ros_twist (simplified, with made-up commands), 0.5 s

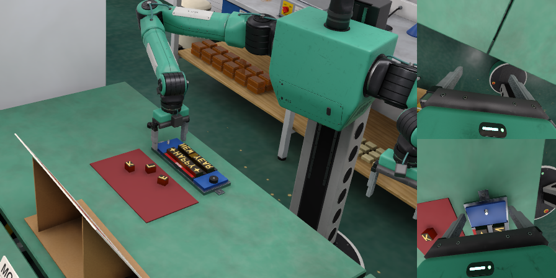R 412 -334 33, 0 1 -100, -97 25 0, 102. L 468 423 233, 0 0 -100, 0 -100 0, 110. Base. Camera 1671 721 1055, -70 -50 -52, -62 78 9

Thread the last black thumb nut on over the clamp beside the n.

right_twist: {linear: {x: -0.034, y: -0.075, z: 0.044}, angular: {x: 0.00, y: 0.00, z: 1.31}}
right_gripper: {position: 0.054}
left_twist: {linear: {x: 0.000, y: 0.000, z: 0.000}, angular: {x: 0.00, y: 0.00, z: 0.00}}
left_gripper: {position: 0.110}
cmd_vel: {linear: {x: 0.000, y: 0.000}, angular: {z: 0.000}}
